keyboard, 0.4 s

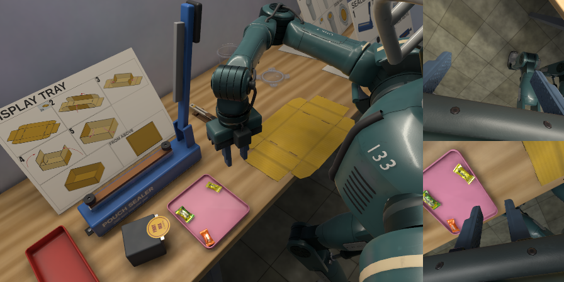R 11 495 433, 1 100 1, 90 -1 44, 31. L -115 461 -18, 0 100 0, 31 0 95, 110. Base. Camera 630, -7 71 70, 100 9 0

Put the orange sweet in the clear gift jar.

R> a42 f27 s76 q1
